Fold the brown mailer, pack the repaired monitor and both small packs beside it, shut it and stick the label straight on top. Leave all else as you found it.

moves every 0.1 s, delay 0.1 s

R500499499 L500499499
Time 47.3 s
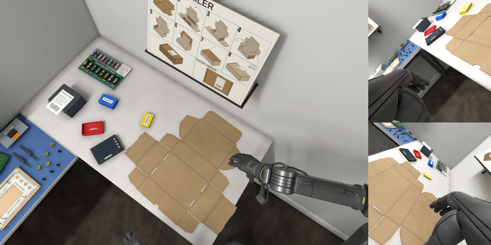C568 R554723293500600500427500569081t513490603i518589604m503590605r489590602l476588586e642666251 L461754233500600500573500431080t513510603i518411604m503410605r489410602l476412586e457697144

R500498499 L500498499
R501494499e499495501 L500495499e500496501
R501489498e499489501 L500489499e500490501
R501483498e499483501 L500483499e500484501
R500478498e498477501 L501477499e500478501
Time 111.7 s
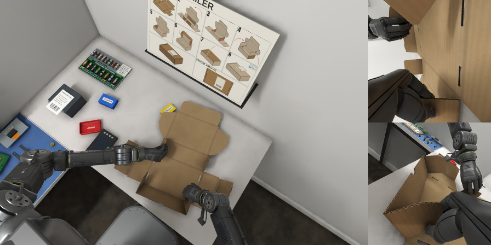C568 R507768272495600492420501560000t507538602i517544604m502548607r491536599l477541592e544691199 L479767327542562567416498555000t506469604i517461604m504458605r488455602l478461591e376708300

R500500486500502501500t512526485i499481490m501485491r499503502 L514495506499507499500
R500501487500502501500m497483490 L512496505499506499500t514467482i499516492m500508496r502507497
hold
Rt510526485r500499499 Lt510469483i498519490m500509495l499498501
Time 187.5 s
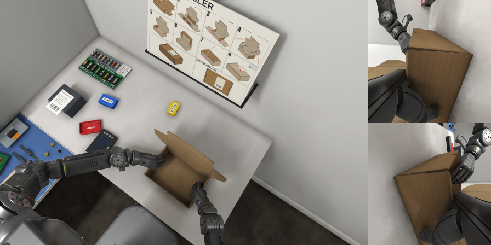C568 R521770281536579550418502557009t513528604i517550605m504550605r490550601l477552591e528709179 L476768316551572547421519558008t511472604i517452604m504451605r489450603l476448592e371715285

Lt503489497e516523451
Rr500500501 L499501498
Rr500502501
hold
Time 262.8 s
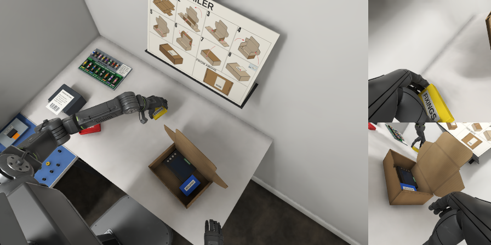C568 R523745238502598518509482598078t512494605i518585606m503585605r489585602l476584588e503681141 L470750361506600493416501446065t513498605i517421606m503421605r489421602l477423591e375705326

L464487440498536500500
L480489435498536501500
L499492433498536501500
L517495434499536501500
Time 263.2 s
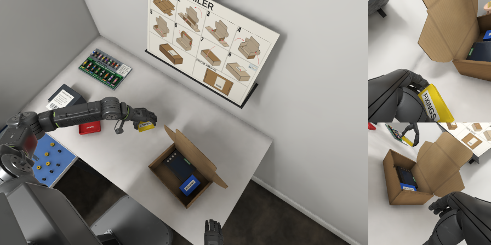C568 R523745238502598518509482598078t512494605i518585606m503585605r489585602l476584588e503681141 L460746342502600491401500483065t513498605i517421606m503421605r489421602l477423591e363697328

L529498436499536500500
L536499437499536500500
L538499438499535499500
L539499438499535499500
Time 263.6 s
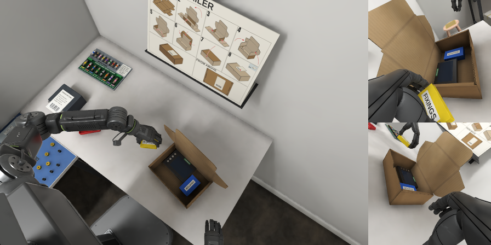C568 R524745238502598517509482598078t512494605i518585606m503585605r489585602l476584588e503681141 L468745322497599490403500523065t513498605i517421606m503421605r489421602l477423591e375703329

L539500439500535500500
L537508442500536500500
L534521448500536500500
L525525461500529499500
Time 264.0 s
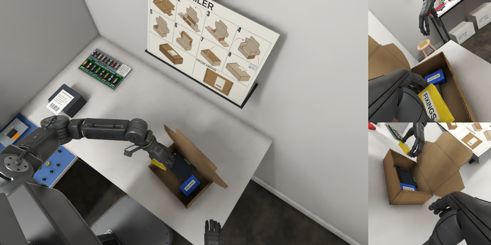C568 R524745238502598517509482598078t512494605i518585606m503585605r489585602l476584588e503681141 L480747302493599492419499559065t513498605i517421606m503421605r489421602l477423591e395708326

L514518476500518499500
hold
hold
hold
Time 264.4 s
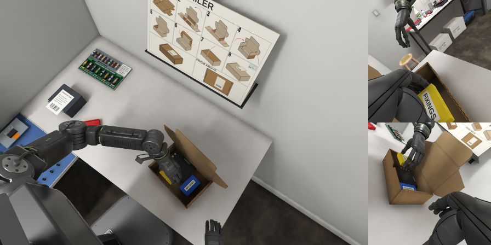C568 R524745238502598518509482598078t512494605i518585606m503585605r489585602l476584588e503681141 L486753294492599493433500574065t513498605i517421606m503421605r489421602l477423591e402709324

hold
L500509500
L500520500
L500530500
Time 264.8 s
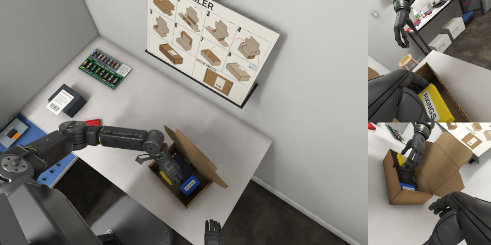C568 R524745238502598518509482598078t512494605i518585606m503585605r489585602l476584588e503681141 L486754294492599493433500574065t513498605i517421606m503421605r489421602l477423591e402710323

L499536500
L499539500
L499539500
L499531500
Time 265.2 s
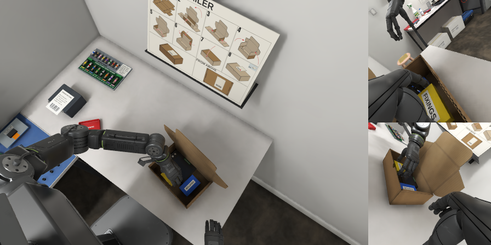C568 R524745238502598518509482598078t512494605i518585606m503585605r489585602l476584588e503681141 L486766294492599493433500574065t513498605i517421606m503421605r489421602l477423591e403712320

L498522499
L498512500
Lt499492501i500504501m500503500
Lt500497500i500501500m500501500r500501500
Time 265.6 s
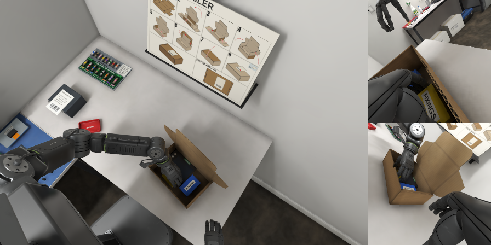C568 R524745238502598518509482598078t512494605i518585606m503585605r489585602l476584588e503681141 L486773294493599493433500574065t513498605i517421606m503421605r489421602l477423591e403713318

Lt500501500i500499500m500499500r500499500
Lt500501500m500498500r500498500l500499500
Lt500501500i500498500m500498500r500497500l500498499
Lt500502500i500497500m500497500r500497500l499497499
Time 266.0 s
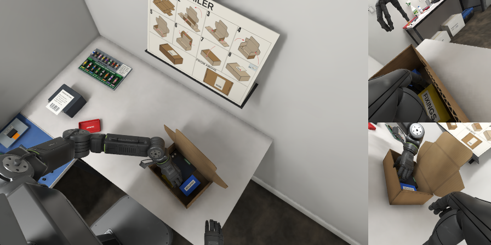C568 R524745238502598518509482598078t512494605i518585606m503585605r489585602l476584588e503681141 L486773294493600493433501574068t513500605i517419606m503419605r489420602l478423591e403713318

Lt500503500i500496500m500497500r500496500l499497499
Li500498500m500497500l499497499
Li500501500l499497499
Ll499497499
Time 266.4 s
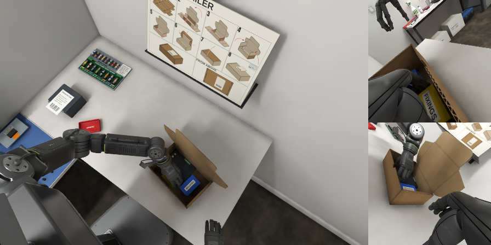C568 R524745238502598518509482598078t512494605i518585606m503585605r489585602l476584588e503681141 L486773294493600493433500574075t513503605i517416606m503416605r489416602l477419589e403713318

hold
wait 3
R499497500 L499498500l499500500
R499491500e500492500 L499492500l499501500e501492499
R499482500e500483500 L499483500e501483499
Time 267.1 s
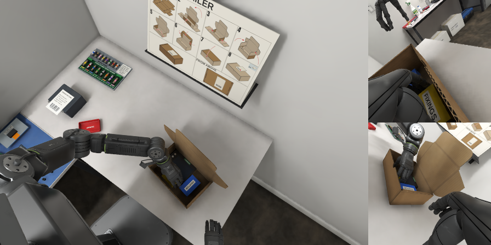C568 R524745238502598518509482598078t512494605i518585606m503585605r489585602l476584588e503680141 L486773294493599493433500574074t513504605i517417606m503416605r489416602l477418589e404713318

R498473500e500475500 L499473500t500502500l500498499e501475500
R498467500e501470499 L498466499i500499500l500496498e500472501
R498466500e501469499 L498466500e500471501
R499468500e501470500 L499468500i500499500e501471501
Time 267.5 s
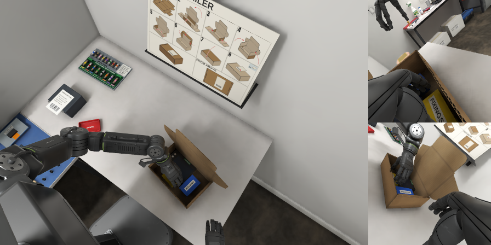C568 R524736238502598518509482598078t512494605i518585606m503585605r489585602l476584588e503671140 L486764294492599493433500574077t513505605i517417606m503416605r489416602l477418589e403704318

R499471500e501472500 L499471500e501472500
R499473500e500473500 L499473500e501473500
R499478500e499476501 L499478500e502474498
Le502481498
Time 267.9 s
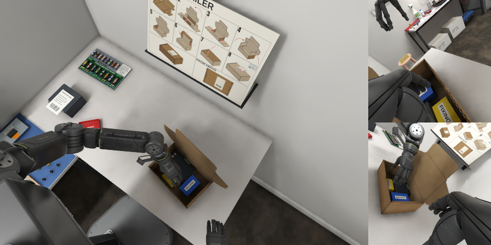C568 R524727238502598518509482598078t512494605i518585606m503585605r489585602l476584588e504662140 L486755294492599493433500574077t513506605i517416606m503416605r489416602l477418589e403695318

hold
hold
hold
hold
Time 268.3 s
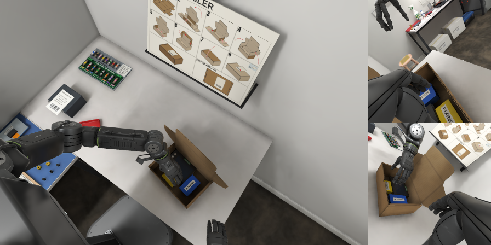C568 R524725238502598518509482598078t512494605i518585606m503585605r489585602l476584588e503661141 L486753294492599493433500574077t513506605i517416606m503416605r489416602l477418589e404693318

Le502496506
Le504489515
Le507481524
Le509476528
Le512474528
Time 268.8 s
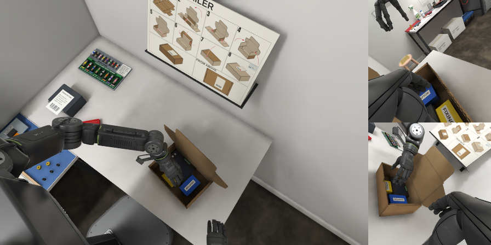C568 R524725238502598518509482598078t512494605i518585606m503585605r489585602l476584588e503660141 L486753294493600494433500574077t513506605i517416606m503416605r489416602l477418589e405688324

Le513473527
Le513476521
hold
hold
